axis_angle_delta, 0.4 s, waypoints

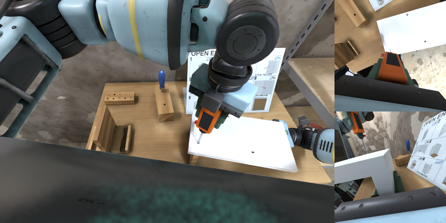R 441 -280 104, 4 100 3, 100 -4 0, 18. L 319 -58 320, 1 2 -100, -48 -88 -2, 42. Base. Head 9 53. Camera 96 11 626, 59 9 -80, 15 -99 0

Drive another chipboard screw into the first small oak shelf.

right position: -0.1 0.0 -0.4; rotation: -0.38 -0.64 0.67 0.7; gripper: 0.0
left position: 0.0 0.0 4.5; rotation: -0.43 0.08 -0.90 1.1; gripper: 3.2
base: 0.0 0.0 0.0
